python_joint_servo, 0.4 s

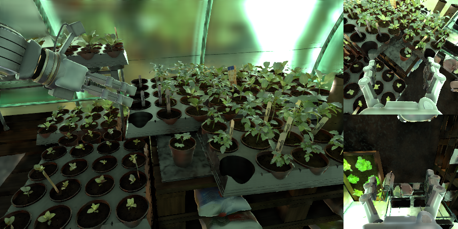R joints 29 0 85 0 -115 0, 516 -241 1074, 0 0 -100, 0 100 0, 104. L joints -33 48 128 -16 -64 -96, 366 478 1097, 69 47 -56, 61 -79 9, 104. Torso joints 681. Camera 435 -2 1268, 11 89 -45, 99 -14 -4
right.servo_j([0.512, 0.000, 1.488, -0.001, -2.000, 0.000])
right.gripper.move(0.104)
left.servo_j([-0.574, 0.843, 2.230, -0.271, -1.114, -1.674])
left.gripper.move(0.104)
torso.move(0.681)

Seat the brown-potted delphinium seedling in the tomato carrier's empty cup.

right.servo_j([0.512, 0.000, 1.488, -0.001, -1.997, 0.000])
left.servo_j([-0.573, 0.835, 2.228, -0.276, -1.110, -1.678])
torso.move(0.639)
